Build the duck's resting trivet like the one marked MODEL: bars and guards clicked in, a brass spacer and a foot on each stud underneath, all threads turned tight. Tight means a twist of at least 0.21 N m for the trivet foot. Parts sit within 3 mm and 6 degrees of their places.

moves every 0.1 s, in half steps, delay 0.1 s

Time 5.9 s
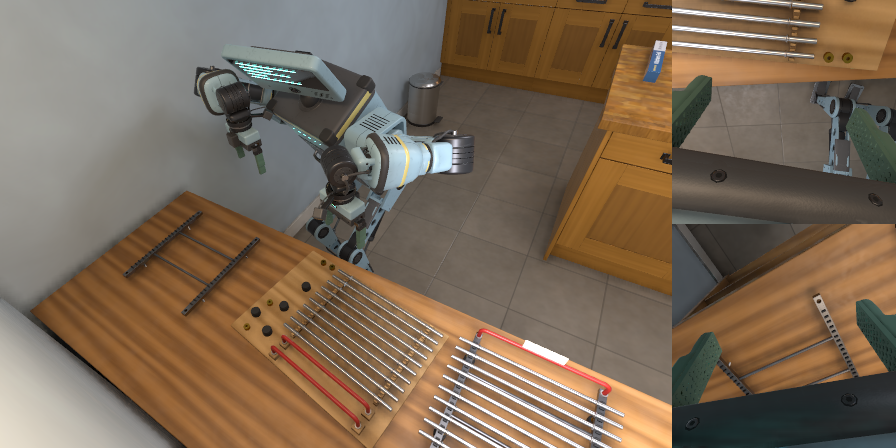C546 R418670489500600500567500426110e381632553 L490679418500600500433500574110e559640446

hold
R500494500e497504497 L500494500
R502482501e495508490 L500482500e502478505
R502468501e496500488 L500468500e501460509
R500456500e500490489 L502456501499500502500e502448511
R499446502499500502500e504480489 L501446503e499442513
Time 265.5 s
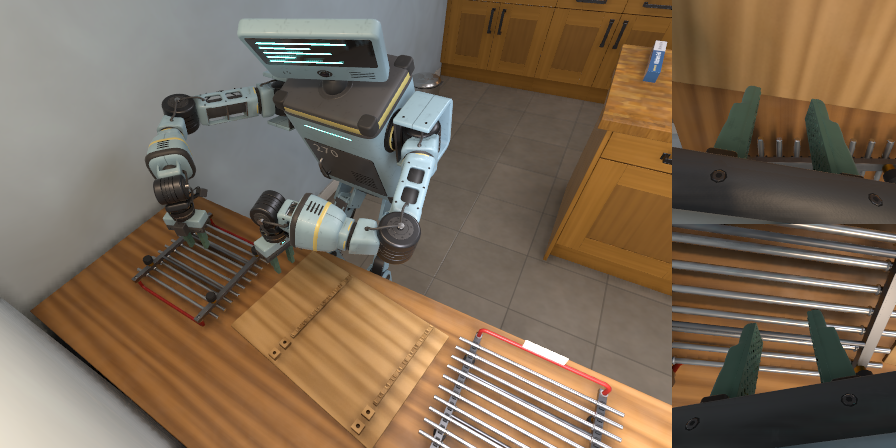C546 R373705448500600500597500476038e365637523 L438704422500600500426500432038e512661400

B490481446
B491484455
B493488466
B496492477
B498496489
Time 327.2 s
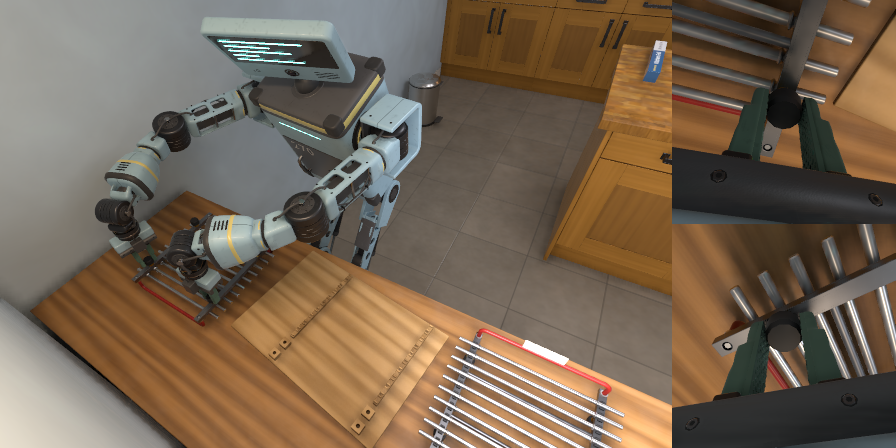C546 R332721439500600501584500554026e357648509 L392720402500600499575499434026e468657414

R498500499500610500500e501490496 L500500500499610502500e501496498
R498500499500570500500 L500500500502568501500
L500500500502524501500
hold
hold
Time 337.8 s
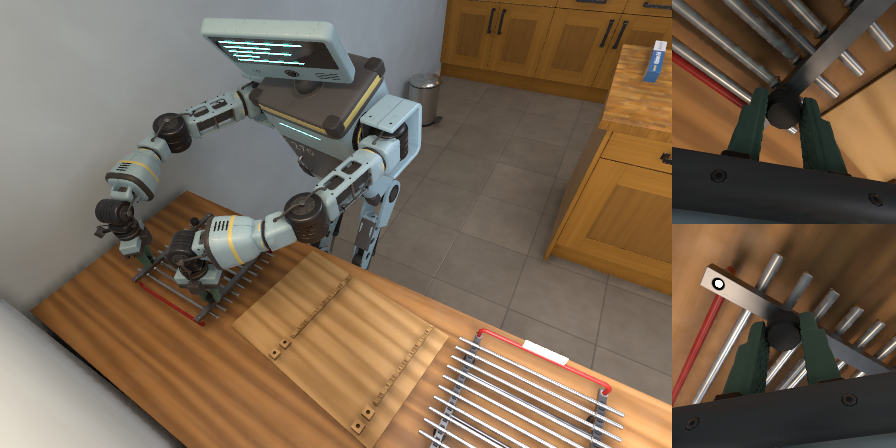C546 R332721439500600501477499597026e356650509 L392720402500600499600500493026e468657414

L500500500500538500500
L500500500500530500500
hold
hold
R500500500500500500520 L500500500500502500512
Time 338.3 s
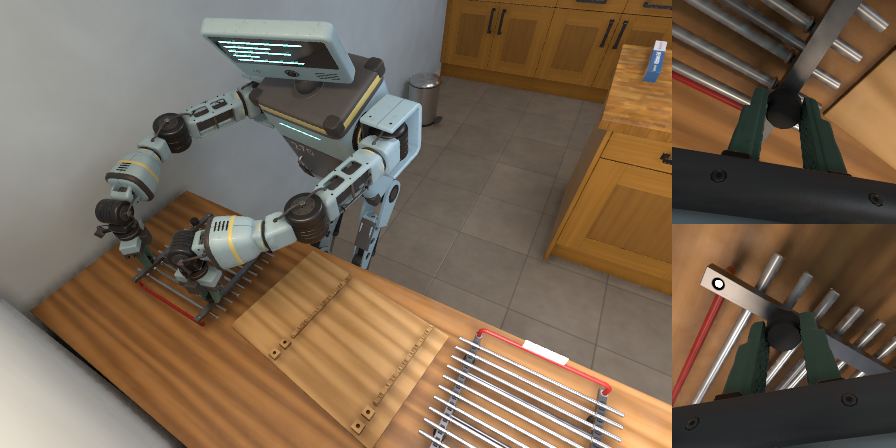C546 R332721439500600501477499597026e356650509 L392720402500600499597500475026e468658414

hold
L500500500500500500500
hold
R500498500 L500496500
R500482500 L500476500
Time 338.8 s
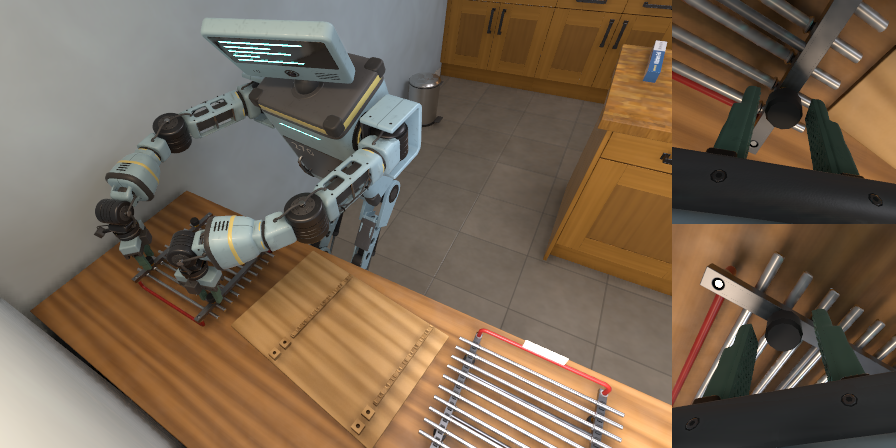C546 R332721439500600501477499597046e356650509 L392720402500600499597500474038e468657414

R500462500 L504454500500498500500
R500440500 L525430497500486500500
R500426500 L552422492500472500500e557458451
R500434500 L585438485500454500500e588466438
R500456500 L612468483503440499500e613484434
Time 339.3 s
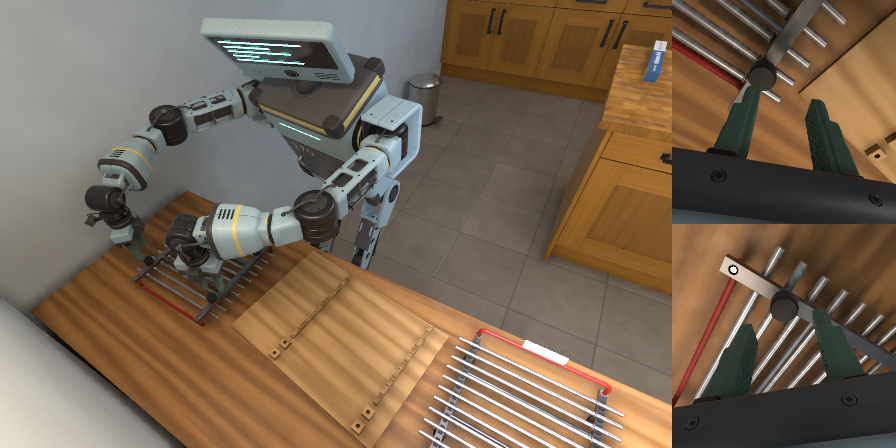C546 R332707438500600500477500597046e356644510 L399704400500600498599500489038e475651408

R500480500 L623482481503430499500e621492442
L625482482501424498500
L624484483501420498500
L624486483503420499500
R500500500 L623488481503424499500
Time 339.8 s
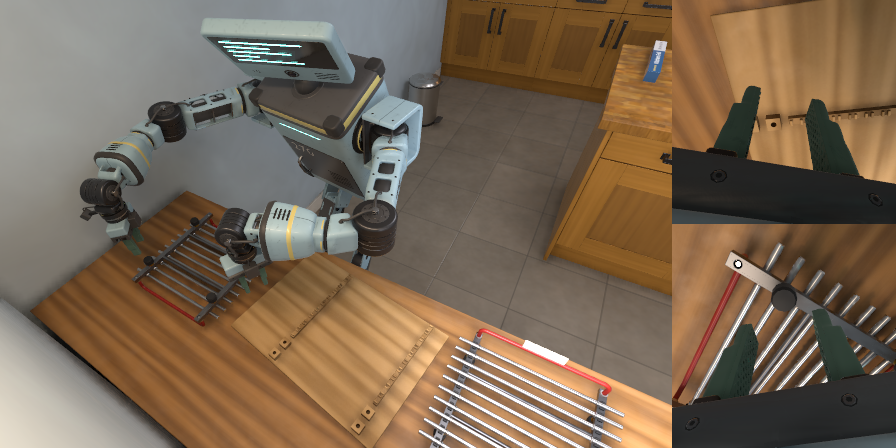C546 R332703439500600501477499597046e356641511 L436699395499600499579501561038e514648393

L625490482501428498500e621492497
L625492482501432498500e624490507
L625492482503436499500e622494517
L625494482503438499500
L623492481501440498500
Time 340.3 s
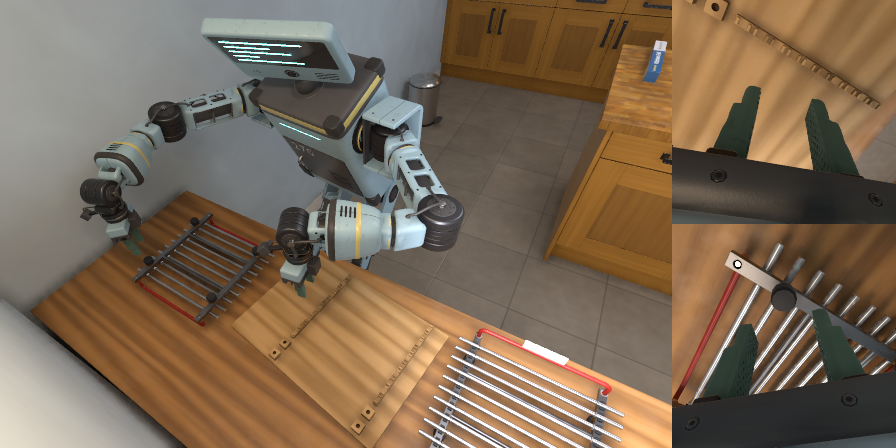C546 R332703439500600501477499597046e356641511 L470696390499600499527501596038e548646396

L620494482501444498500
L612494483501450498500
L586496488501460498500
L557498492501472498500
L527500496500486500500
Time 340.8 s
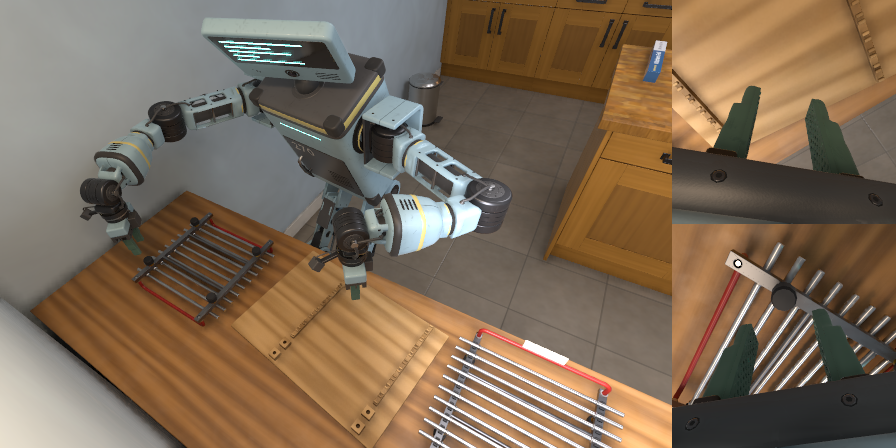C546 R332703439500600501477499597046e356641511 L496695386500600500485500599038e571647407

L509500499500496500500
hold
hold
B499500501
B492503511
L500500500 B480508528
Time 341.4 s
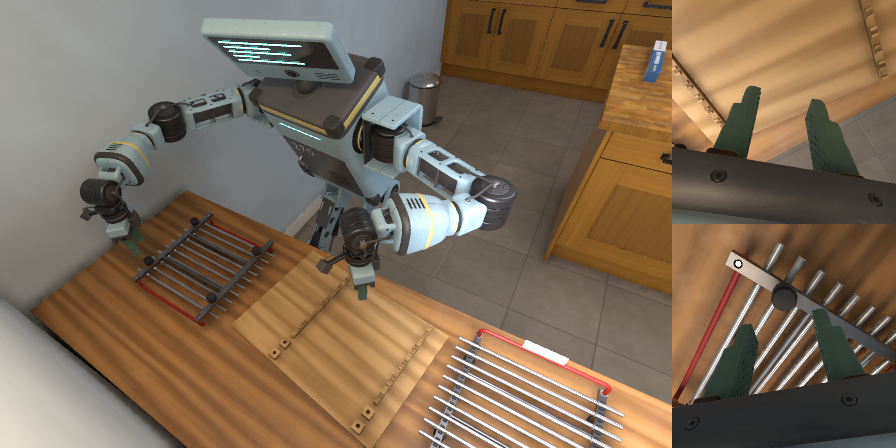C546 R333703437500600501476499597046e357641510 L499695387500600500482500598038e574647410

B470512543
B466513546
B472511538
B485506520
hold
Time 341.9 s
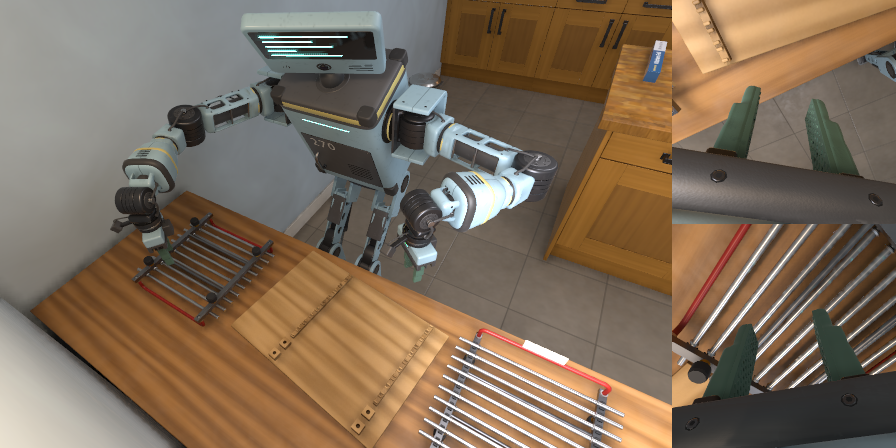C546 R362702426499600500462499593046e374641501 L533695399499600499469500595038e603647431

hold
hold
hold
hold
hold
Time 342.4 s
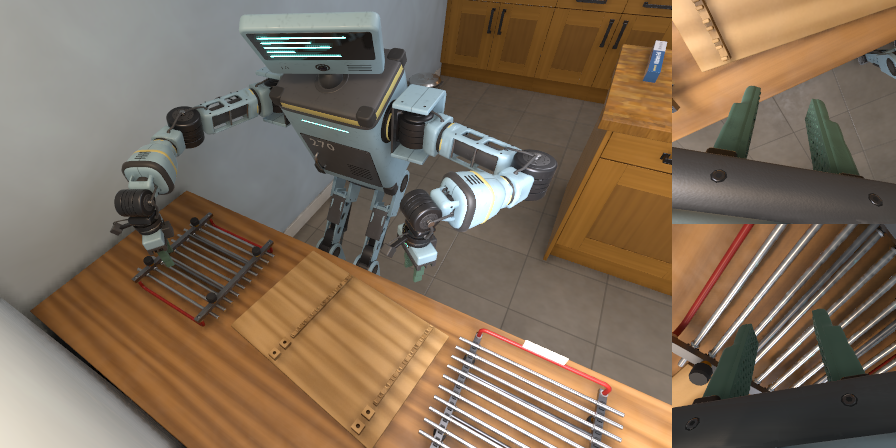C546 R360703426500600501463499593046e373641501 L531695398500600500469500595038e601647430

hold
R490502515501512498500
R481502538500526496500
R468502561498542493500
R457504578499556491500
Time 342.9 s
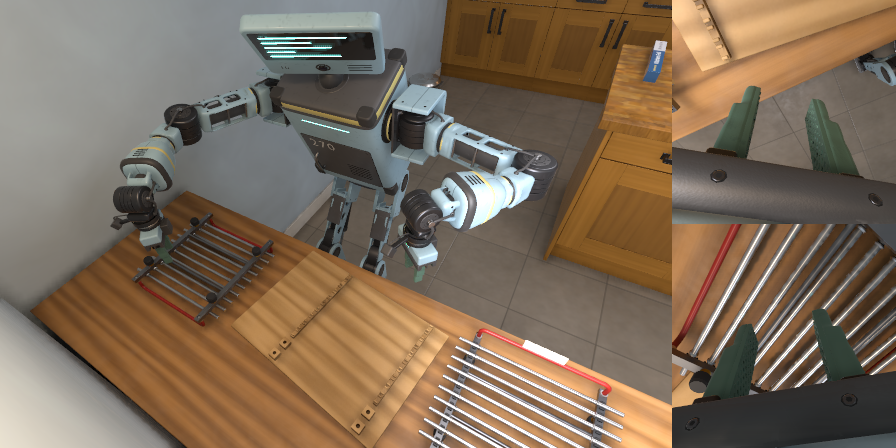C546 R356703433503600500481501598046e367641509 L531695398500600500469500595038e602647430

R450504586499564491500
R452504586500564489500
R452504585500564489500
R455504579499560491500
R465504564500546494500
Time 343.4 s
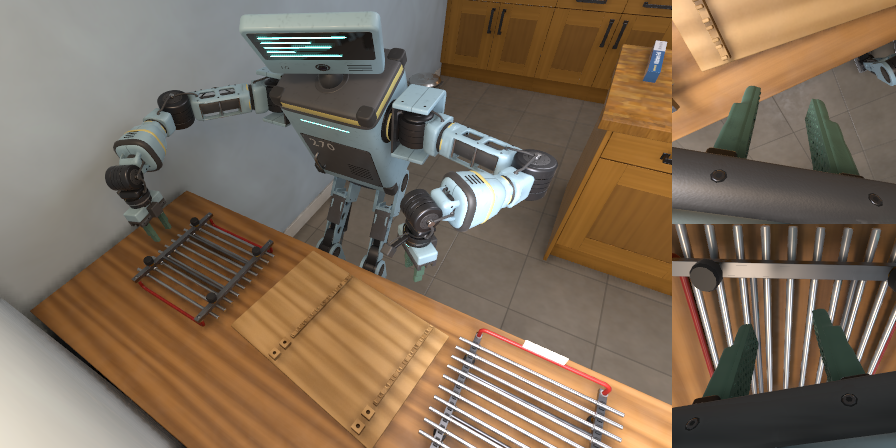C546 R344704454510599495535501594046e357641529 L531695398500600500469500595038e602647430

R477504543502530494500
R488502519501516496500
hold
hold
R502518501
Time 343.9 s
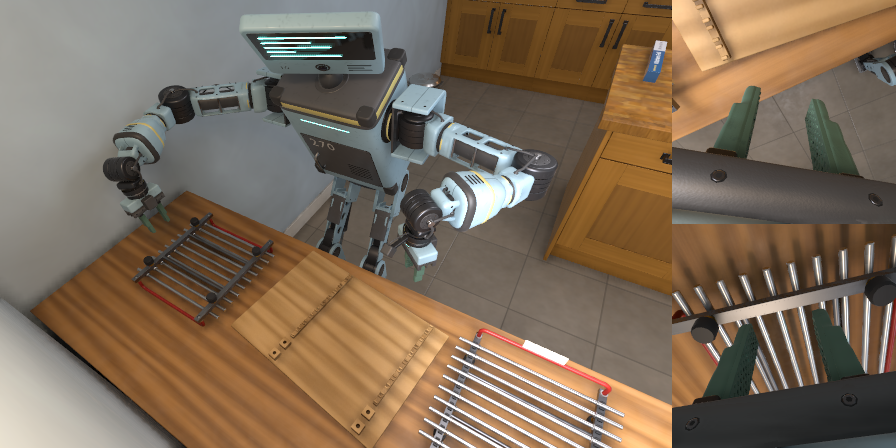C546 R340705462512599494553499585046e354642539 L531695398500600500469500595038e602647430

R502540501
R502566501499500502500e500520496
R502582501e500526494
R502580501e502530490
R500566500
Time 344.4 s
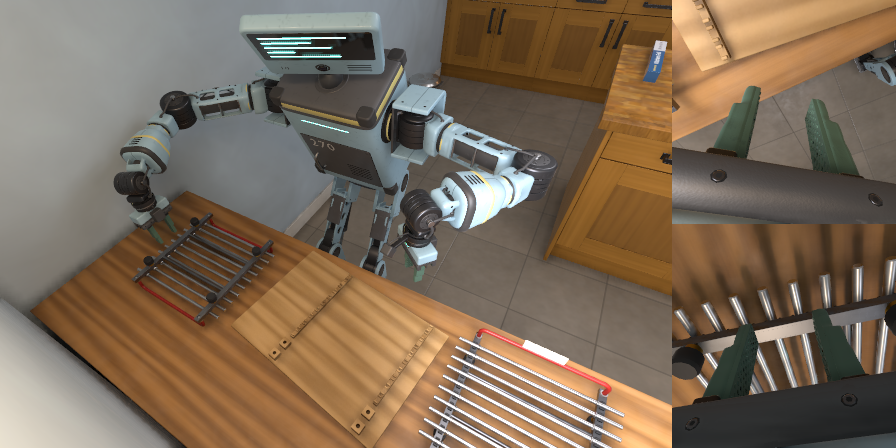C546 R341720463511599494553499585046e354646538 L531695398500600500469500595038e602647430

R499548497
R500538500
R500518500
hold
R500500500
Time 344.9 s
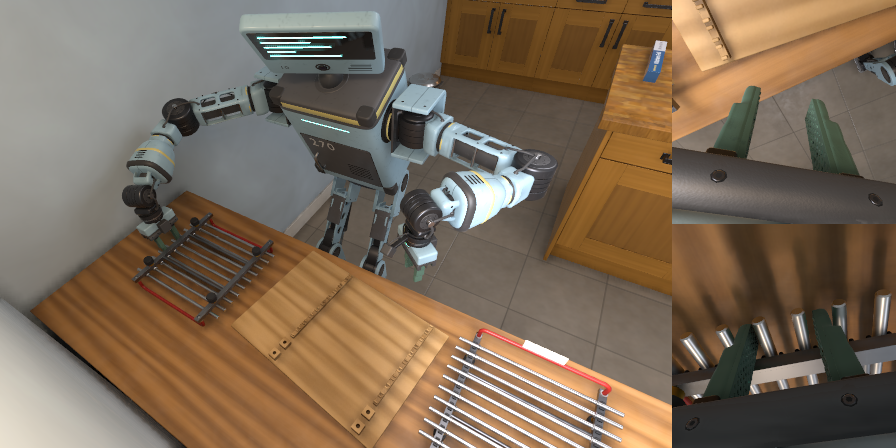C546 R340730462511599493553500585046e355651536 L531695398500600500469500595038e602647430

hold
R500500500500498500460
R500500500500498500460
R499500502500500500462
hold
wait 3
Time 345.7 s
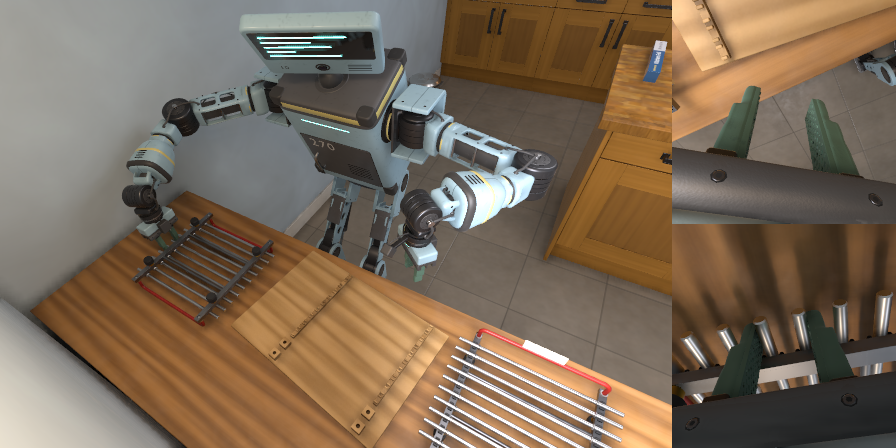C546 R340730462511599493552500585036e355651536 L531695398500600500469500595038e602647430

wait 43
R499496502
R499478502
R497450503
R495414502497500497500
R495392502494500493500
R493384502489500485500
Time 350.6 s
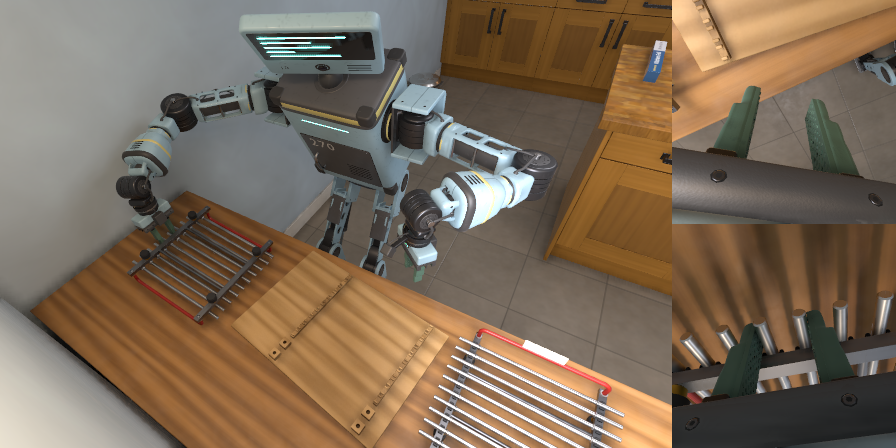C546 R340719463512599493552500585037e354648538 L531695398500600500469500595038e602647430

R493382502484500475500
R495384502480500469500
R495386502478500468500e499476519
R495386502480502469500e501474509
R495386502481502471500
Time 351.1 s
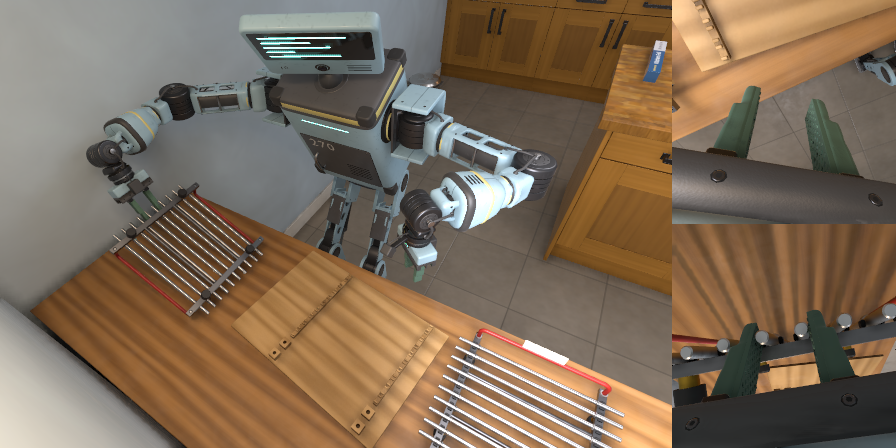C546 R338691464535592480552499586037e353641544 L531695398500600500469500595038e602647430

R495384502484500479500
R494384504492500488500
R494388504497502497500
R492400505502502505500
R492426505509500516500
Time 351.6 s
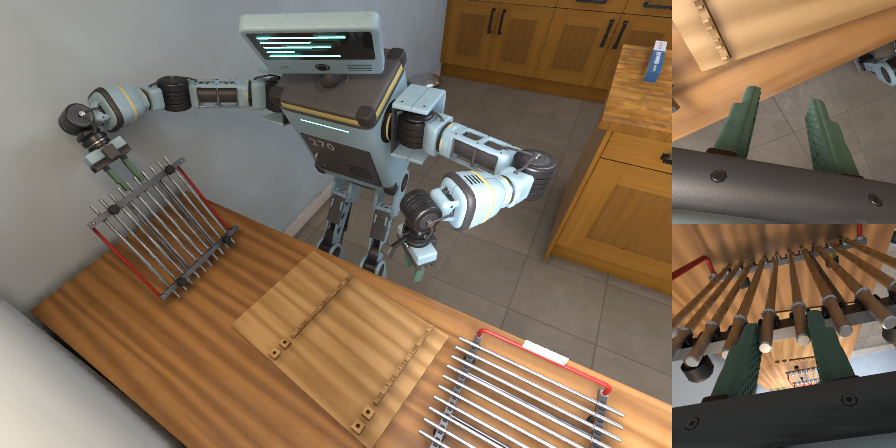C546 R336660465543587474553499585037e355631540 L531695398500600500469500595038e602647430

R494450504514500525500
R497468503517500528500
R499472502515500527500
R501476503513500522500
R501478503508500514500
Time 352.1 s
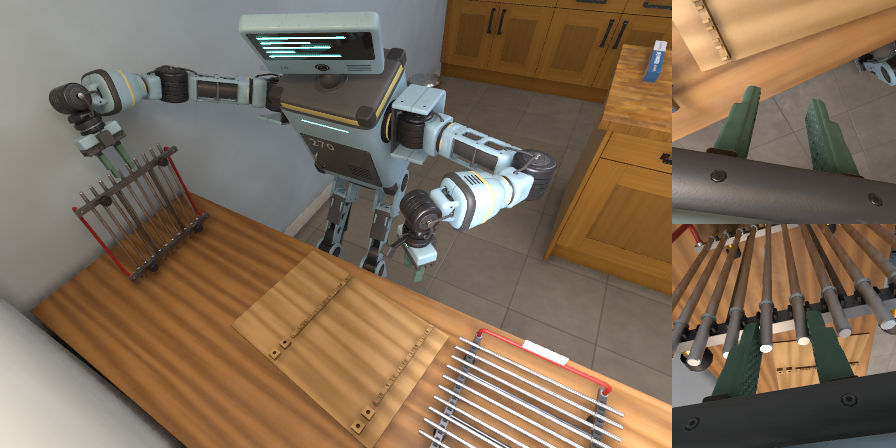C546 R335653466520597488553500585037e358622537 L531695398500600500469500595038e602647430

R502484501504500506500
R503488499499500502500
hold
R501488503
hold
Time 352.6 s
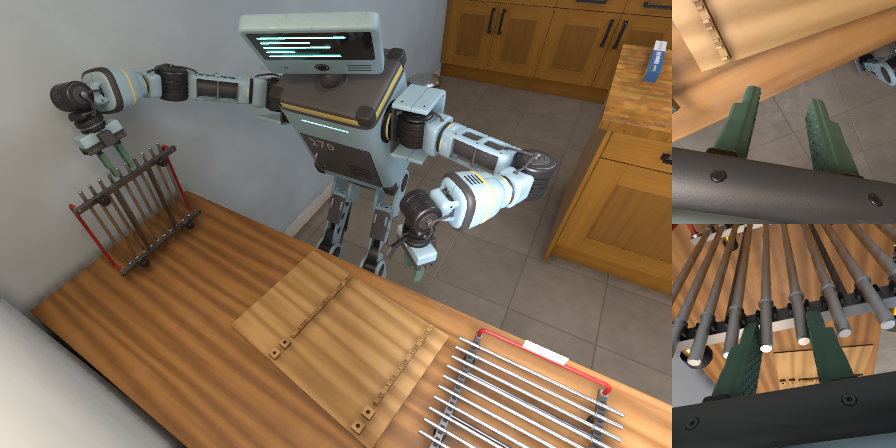C546 R334652465517598489553500585036e359622536 L531695398500600500469500595038e602647430

hold
hold
hold
hold
hold
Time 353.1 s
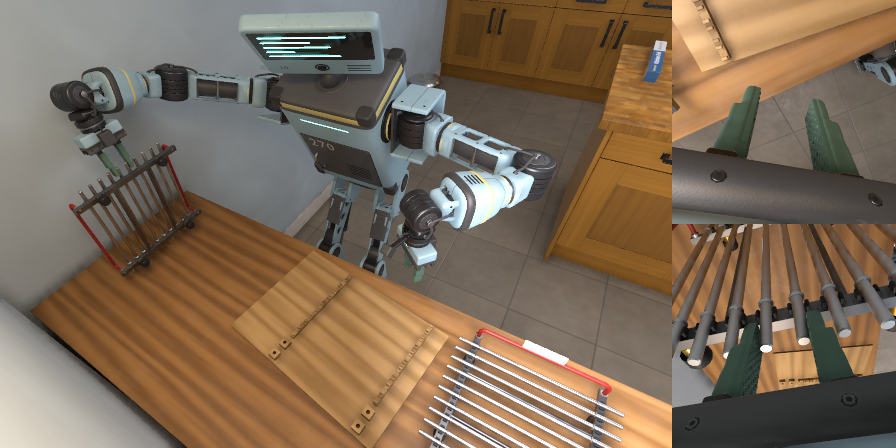C546 R334652466517598489553500585036e359622536 L531695398500600500469500595038e602647430

hold
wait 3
R502502501
R508514497501500498500
R530512484495500490500
R555512470489500479500e497510503
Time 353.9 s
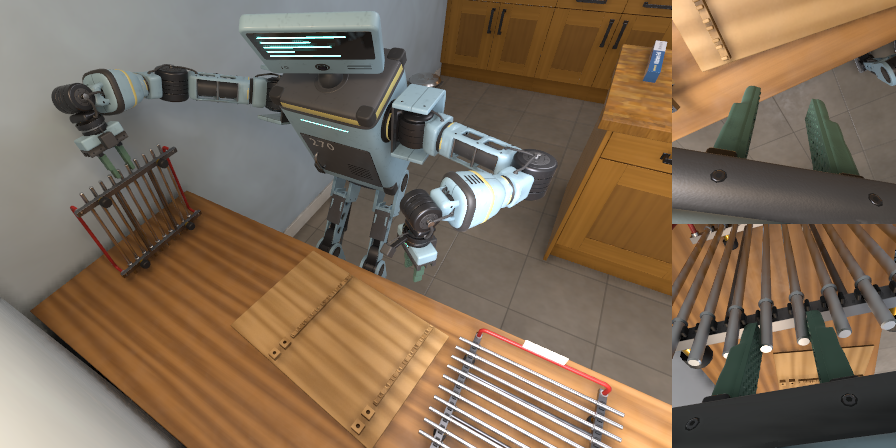C546 R336653464518598489552500585037e358622536 L531695398500600500469500595038e602646430

R574520458485500473500
R587526452484500470500
R593534448485500473500
R593540448487500478500
R590546449491500486500
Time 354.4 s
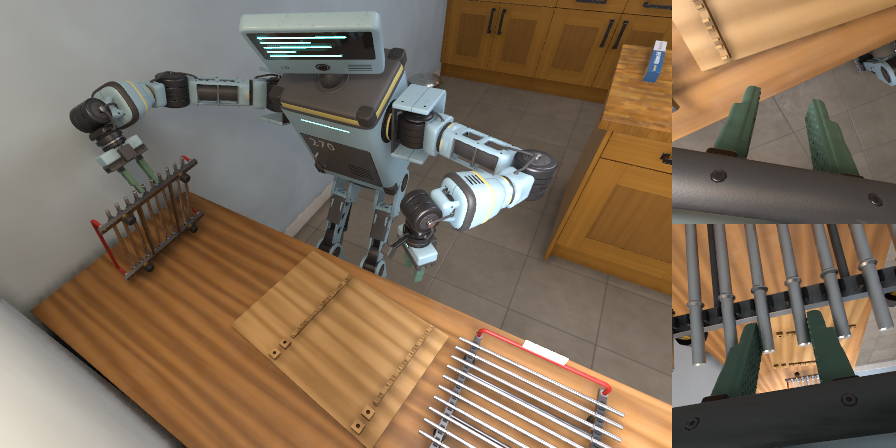C546 R360660449540588475552500585037e357629535 L531695398500600500469500595038e602647430

R586550449
R583552451502500501500
R583552452507500509500e516494453
R579556455511500515500
R575560456514500520500
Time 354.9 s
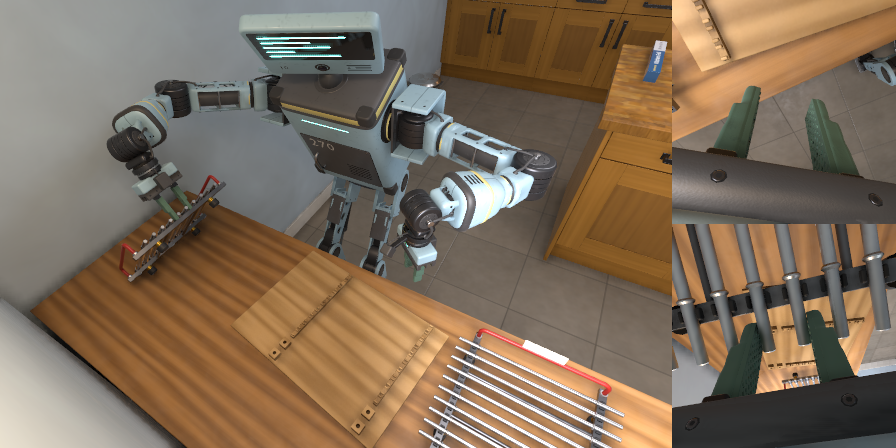C546 R380673437536590477552500585037e359631527 L531695398500600500469500595038e602647430

R569566460516500525500
R564570462517500528500
R559576465519500529500
R553580467519500529500
R549584472517500528500
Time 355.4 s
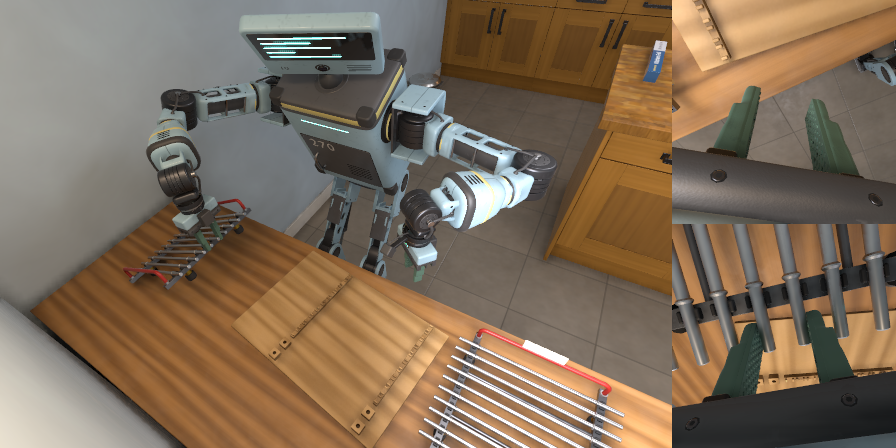C546 R399696426507600495552500585036e375630501 L531695398500600500469500595038e602647430

R544586476516500525500
R538592480515500523500
R532592482514500520500
R525582486508500512500
R516566491504500506500
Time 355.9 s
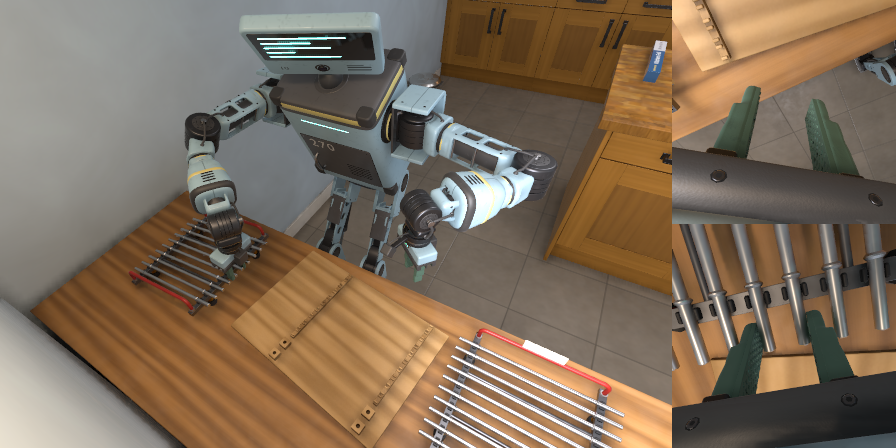C546 R408721420485598509552500586037e393642484 L531695398500600500469500595038e602647430

R508546495
R505530498
R503512499
hold
hold
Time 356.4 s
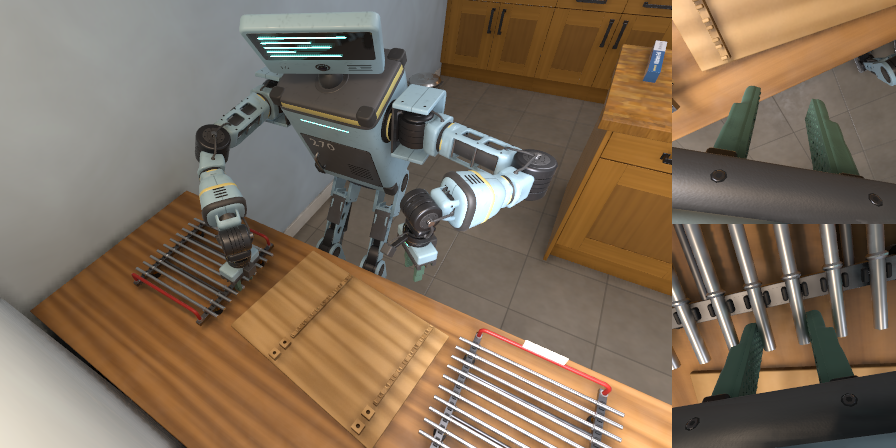C546 R409728419484598509552500585036e396647482 L531695398500600500469500595038e602647430

hold
hold
hold
hold
hold
hold
R500500500500500500500
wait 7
R500500500500500500510
R500502500
R500504500501500498500
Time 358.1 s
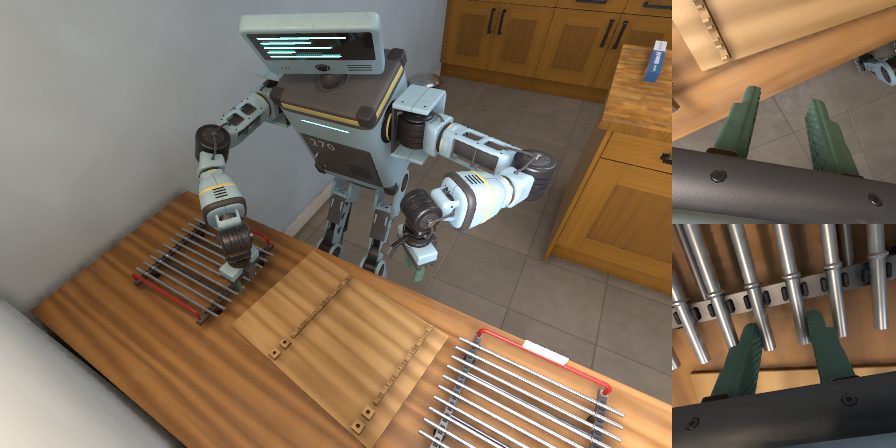C546 R409728419484598509552501585045e396647482 L531695398500600500469500595038e602647430

hold
R500498500
R500482500
R500462500
R501434503
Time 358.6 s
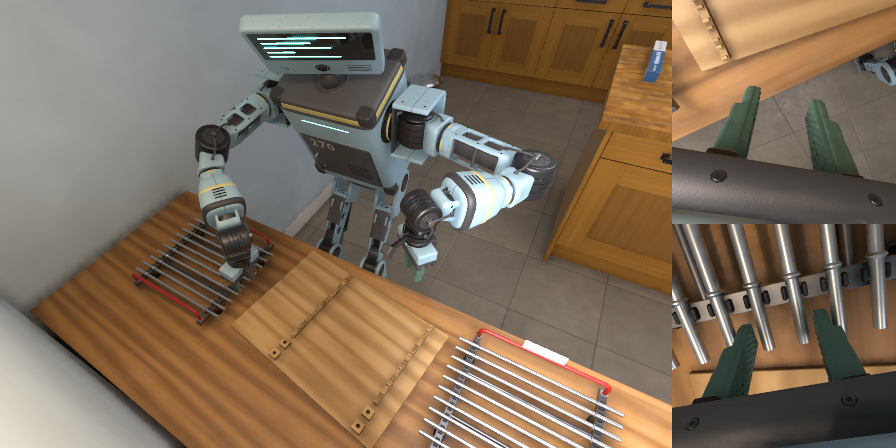C546 R409727419484598510552500585046e396647482 L531695398500600500469500595038e602647430

R505412508
R517404524
R529408537
R535418548
R536432552
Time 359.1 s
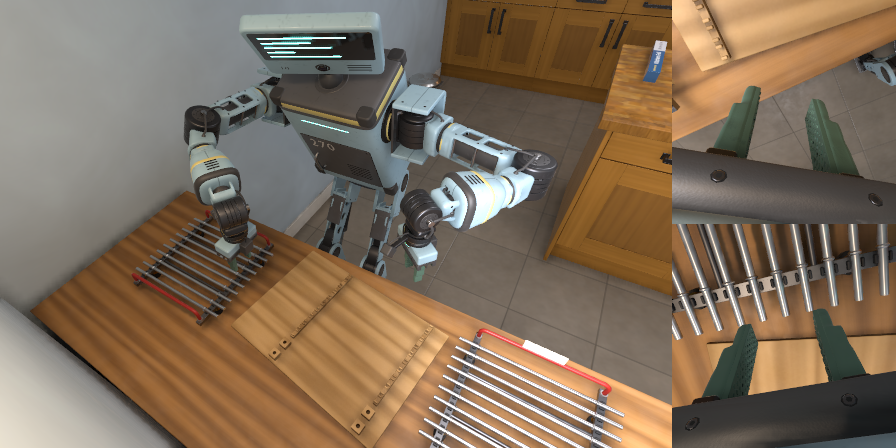C546 R414702425484598509552500585046e390629488 L531695398500600500469500595038e602647430

R530452544
R522470528
R510486512
hold
hold
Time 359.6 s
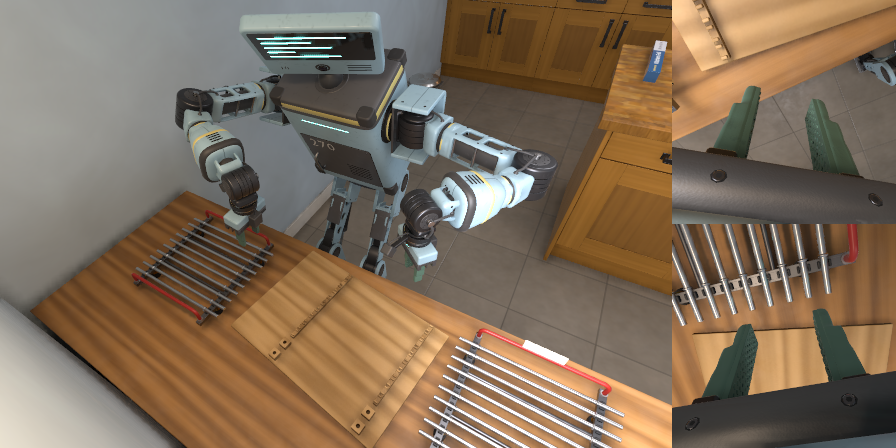C546 R419693433484598509552500585046e388623492 L531695398500600500469500595038e602647430

hold
hold
hold
hold
hold
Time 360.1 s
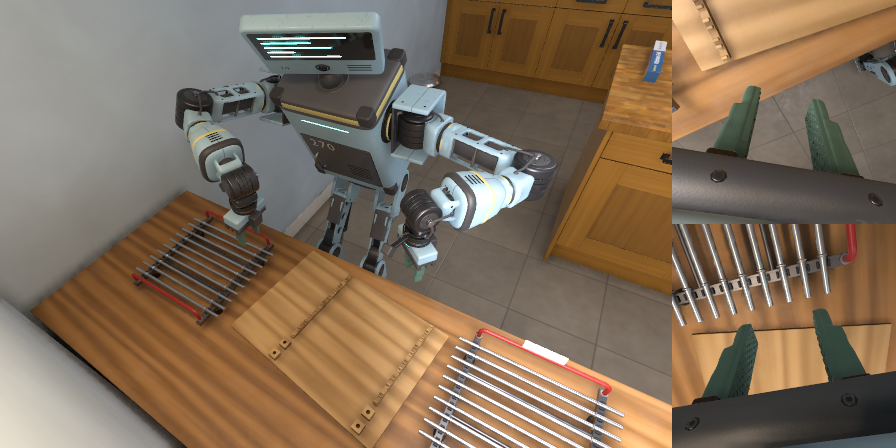C546 R419693433484598510552500585046e388623491 L531695398500600500469500595038e602647430

hold
hold
hold
hold
hold
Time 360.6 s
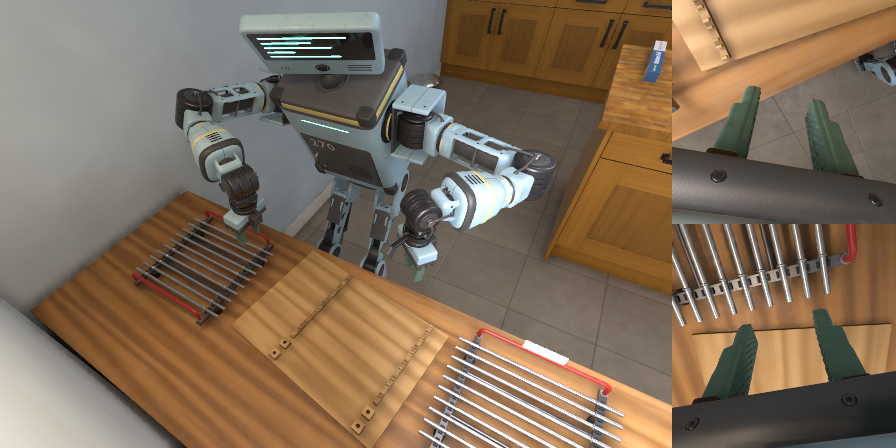C546 R419693433484598510552500585046e388623491 L531695398500600500469500595038e602647430

done
